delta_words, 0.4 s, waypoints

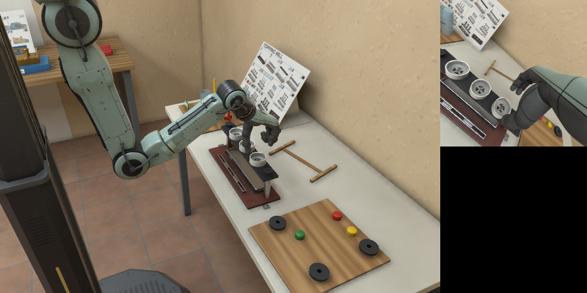R 119 706 1009, 0 100 0, 86 0 51, 66, tips 19 14 149, 31 99 150, 9 99 150, -13 49 79. Base. Camera 898, -1 58 82, 100 2 0

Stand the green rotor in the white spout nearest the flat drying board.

R right 0 open 1t500500500i500500500m500500500r500500500 B505500516
